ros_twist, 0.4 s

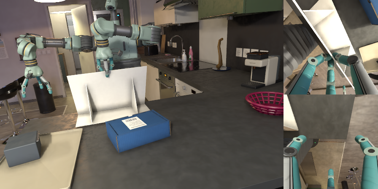R 409 -453 179, -8 -2 -100, -32 -95 4, 139, tips 0 -78 146, 67 39 147, -67 39 147. L 471 -47 253, -18 -3 -98, 97 17 -18, 0, tips 0 12 147, 5 -3 146, -5 -3 145. Base. Camera 1532 100 451, -95 3 -30, 5 99 -9

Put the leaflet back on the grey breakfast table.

right_twist: {linear: {x: 0.000, y: 0.000, z: 0.000}, angular: {x: 0.00, y: 0.00, z: 0.00}}
right_gripper: {position: 0.140}
right_thumb: {thumb_x: 0.000, thumb_y: 0.000, thumb_z: 0.000}
right_index: {index_x: 0.000, index_y: 0.000, index_z: 0.000}
right_middle: {middle_x: 0.000, middle_y: 0.000, middle_z: 0.000}
left_twist: {linear: {x: 0.000, y: 0.001, z: -0.001}, angular: {x: 0.00, y: 0.01, z: 0.00}}
left_gripper: {position: 0.062}
left_thumb: {thumb_x: 0.000, thumb_y: 0.117, thumb_z: 0.031}
left_index: {index_x: 0.133, index_y: -0.075, index_z: 0.053}
left_middle: {middle_x: -0.131, middle_y: -0.073, middle_z: 0.052}
cmd_vel: {linear: {x: 0.000, y: 0.000}, angular: {z: 0.000}}
